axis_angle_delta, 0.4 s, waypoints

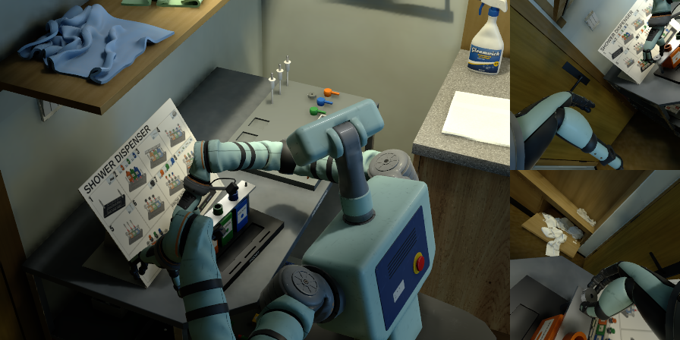R 473 101 125, 0 -1 -100, 19 98 -1, 23, tips 13 22 104, 20 56 105, 5 57 105. L 302 384 315, 0 0 -100, -100 0 0, 81, tips 13 10 103, 18 -89 104, 3 -90 105. Base. Camera -396 1083 1329, 44 -65 -61, -84 -55 -2

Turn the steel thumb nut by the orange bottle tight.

right position: -0.1 0.1 0.0; rotation: 0.00 0.00 -1.00 47.8; gripper: 0.3; thumb: 0.1 1.6 -0.5; index: -0.1 -0.6 -0.1; middle: 0.0 -0.7 -0.3
left position: 0.0 0.0 0.0
base: 0.0 0.0 0.0
